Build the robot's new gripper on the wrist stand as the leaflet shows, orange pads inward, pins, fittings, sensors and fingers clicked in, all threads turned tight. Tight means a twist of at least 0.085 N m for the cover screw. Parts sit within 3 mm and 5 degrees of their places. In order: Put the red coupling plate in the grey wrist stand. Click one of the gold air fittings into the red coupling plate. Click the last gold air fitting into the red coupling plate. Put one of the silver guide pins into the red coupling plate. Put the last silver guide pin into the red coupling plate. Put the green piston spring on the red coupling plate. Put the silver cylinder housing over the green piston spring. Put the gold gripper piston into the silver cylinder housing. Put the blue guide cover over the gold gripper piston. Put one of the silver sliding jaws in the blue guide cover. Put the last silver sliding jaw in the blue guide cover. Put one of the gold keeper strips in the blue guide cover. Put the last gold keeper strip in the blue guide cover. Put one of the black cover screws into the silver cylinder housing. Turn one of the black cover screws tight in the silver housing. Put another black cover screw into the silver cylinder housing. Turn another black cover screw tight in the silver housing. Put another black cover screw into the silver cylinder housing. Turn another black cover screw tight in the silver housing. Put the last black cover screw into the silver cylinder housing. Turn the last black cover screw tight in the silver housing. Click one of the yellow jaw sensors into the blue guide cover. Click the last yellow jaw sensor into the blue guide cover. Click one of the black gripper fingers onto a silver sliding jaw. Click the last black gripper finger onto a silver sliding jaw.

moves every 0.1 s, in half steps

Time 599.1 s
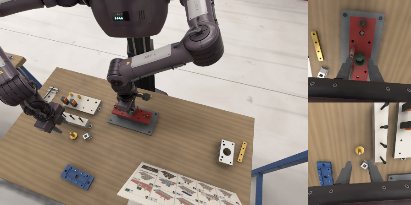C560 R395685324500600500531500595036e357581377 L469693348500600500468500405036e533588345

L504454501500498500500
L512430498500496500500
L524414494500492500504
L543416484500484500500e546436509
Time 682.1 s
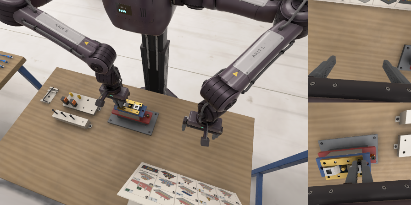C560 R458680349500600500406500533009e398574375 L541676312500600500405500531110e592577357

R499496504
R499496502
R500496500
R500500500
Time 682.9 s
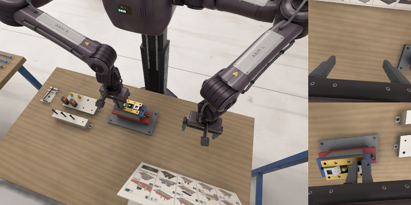C560 R458680348500600500406500533009e398575375 L541675312500600500405500531110e592577357

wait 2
R499502502
R499496502
R497496503
hold
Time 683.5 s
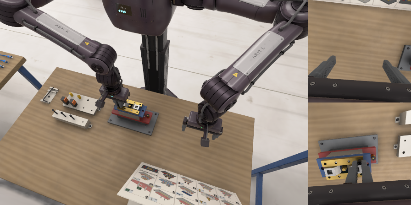C560 R458679348499600500406499533009e398574375 L541676312500600500405500531110e592577357

R496500505
R499504504
R499506504
R499506502
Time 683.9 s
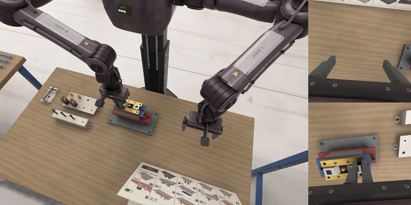C560 R457680348500600500406500533009e398575375 L541675312500600500405500531110e592577357

hold
hold
R499502502
R499496504
R500496504
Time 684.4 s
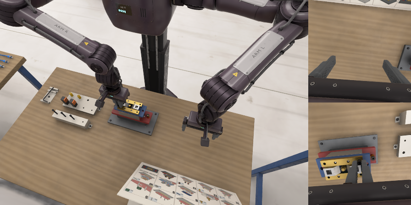C560 R457679348500600500406500533009e398575375 L541676312500600500405500531110e592577357

R502496505
R502500505
R500504504
R499506504
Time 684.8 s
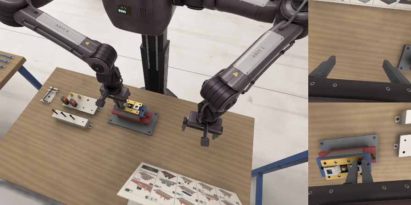C560 R458680349499600500406499533009e398575375 L541675312500600500405500531110e592577357

R499506504
R499508504
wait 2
R499502504
R499496504
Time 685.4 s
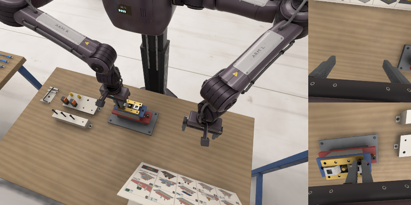C560 R458680349500600500406500533009e398575375 L541676312500600500405500531110e592577357

hold
R497496503
R497500503
R497504501
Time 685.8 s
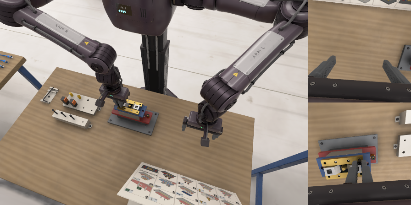C560 R458679349500600500406500533009e398575375 L541676312500600500405500531110e592577357

R499506502
R499506502
hold
R499508502
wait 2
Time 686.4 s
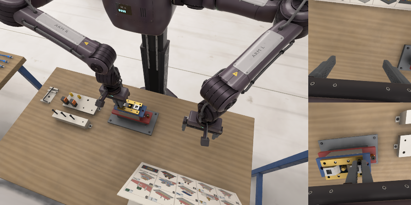C560 R458680349500600500406500533009e398575375 L541675312500600500405500531110e592577357

R499502502
R499496502
R497496501500500500500
hold
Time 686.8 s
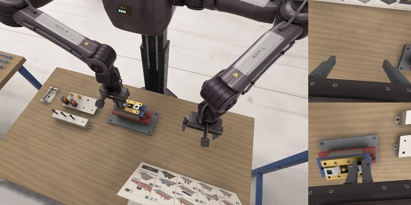C560 R457679348500600500406500533009e398575375 L541676312500600500405500531110e592577357

R497500503
R497504503
R497506501
R499506502
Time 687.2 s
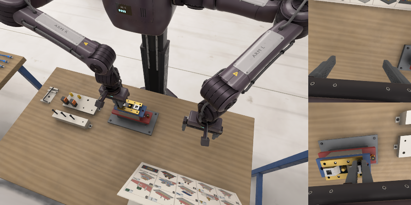C560 R457680348500600500406500533009e398575375 L541675312500600500405500531110e592577357

hold
hold
R497502501
R499496502
R500496504
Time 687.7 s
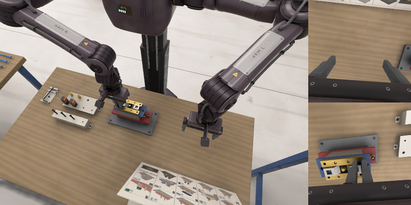C560 R457679348500600500406500533009e398575375 L541676312500600500405500531110e592577357

R503496508
R503500508
R500504504
R500506504
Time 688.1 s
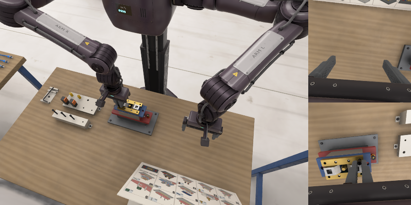C560 R458680349500600500406500533009e398575375 L541675312500600500405500531110e592577357

R500506504
hold
R500508504
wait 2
R500502504
R500496504
R499496502
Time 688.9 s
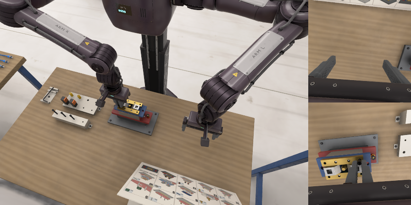C560 R458680349499600500406500533009e398575375 L541676312500600500405500531110e592577357

R500496500e503494499
R500500500e505496498
R500504500
R500506500
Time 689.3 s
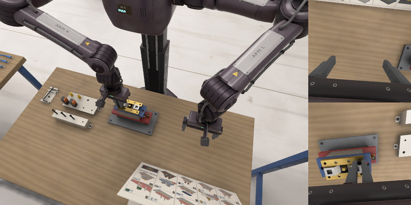C560 R458680348499600500406499533009e399574375 L541675312500600500405500531110e592577357

R500506500
R500508500
hold
hold
R500502500
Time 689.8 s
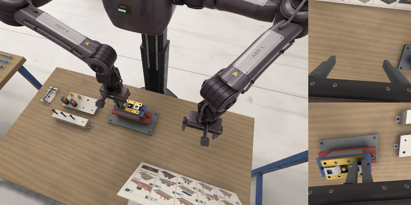C560 R458680348500600500406500533009e399574375 L541676312500600500405500531110e592577357

R499496502
R497496503
R495496507
R494500509
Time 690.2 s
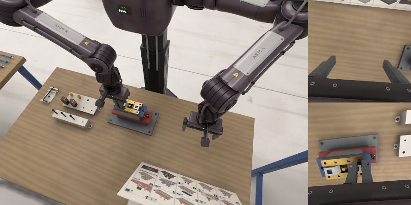C560 R458679349500600500406500533009e398574375 L541676312500600500405500531110e592577357

R495504507
R496506505
R497506503
hold
hold
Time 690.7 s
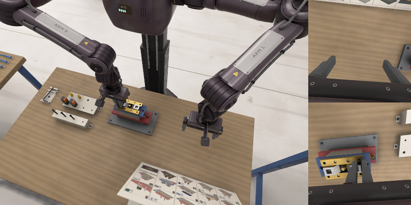C560 R457680349500600500406500533009e398574375 L541675312500600500405500531110e592577357

R499502502
R499498502500500500510
R499498502500500500506
R499498502
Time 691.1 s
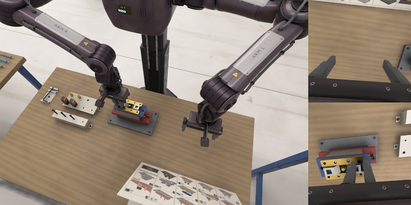C560 R457680348500600500406500533019e398574375 L541676312500600500405500531110e592577357

hold
hold
hold
R497498501
R494498489
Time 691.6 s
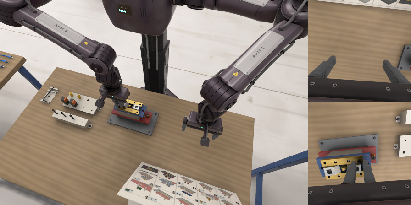C560 R458679348500600500406500533015e398574375 L541676312500600500405500531110e592577357

R490500481
R494504487
R499508497
R499508502
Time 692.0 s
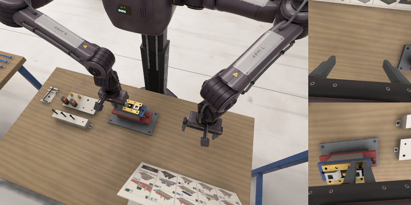C560 R457680345500600500406500533015e398575375 L541676312500600500405500531110e592577357

R499506504
hold
hold
R499498504500500500485
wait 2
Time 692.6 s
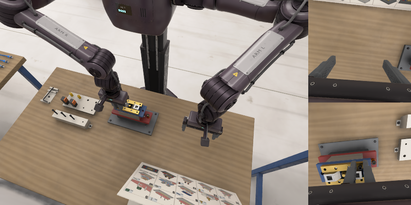C560 R457681345500600500406500533015e399576375 L541676312500600500405500531110e592577357

hold
hold
R499500502
hold
hold
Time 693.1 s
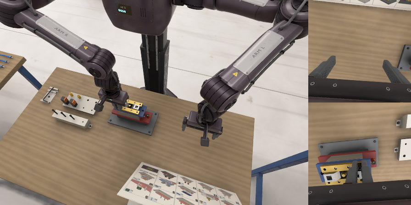C560 R456681345500600500406500533009e399575375 L541675312500600500405500531110e592577357

R497500503500534500500
R496502505500570500500
R496502505500580500500e493522502
R495502507500580500500
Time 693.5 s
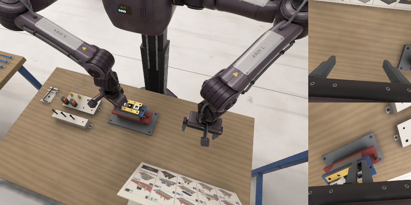C560 R456681346500600501427500568009e397579375 L541676312500600500405500531110e592577357

R497502507498580499500
R497502507500576500500
R498502506500546500500
R499502504500516500500
